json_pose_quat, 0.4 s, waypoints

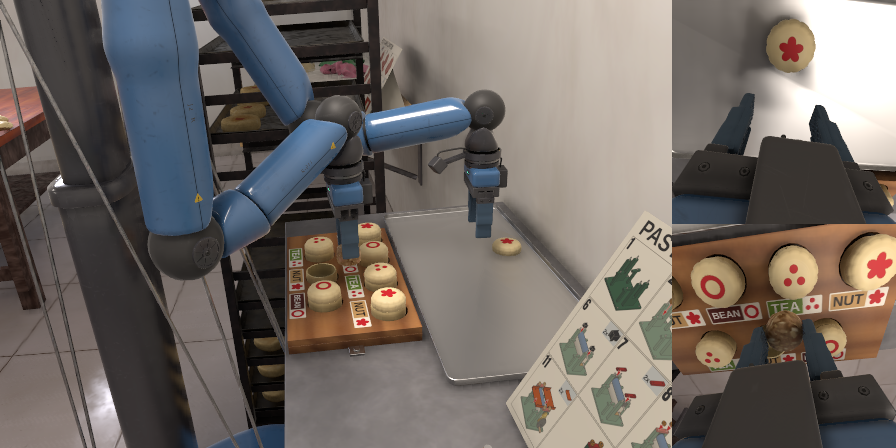R 287 -24 100, 1 0 -100, 9 -100 0, 41. L 553 90 66, 0 0 -100, -8 -100 0, 65. Base. Camera 242 -934 544, 3 91 -40, 100 -6 -7
{"right": {"position": [0.287, -0.024, 0.100], "rotation": [0.001, 0.999, 0.043, 0.003], "gripper": 0.041}, "left": {"position": [0.553, 0.090, 0.066], "rotation": [0.001, -0.999, 0.042, 0.002], "gripper": 0.065}, "base": [0.000, 0.000, 0.000]}

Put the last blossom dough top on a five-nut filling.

{"right": {"position": [0.236, 0.003, 0.087], "rotation": [0.000, 0.999, 0.043, -0.001], "gripper": 0.039}, "left": {"position": [0.607, 0.089, 0.057], "rotation": [0.001, -0.999, 0.042, -0.001]}}
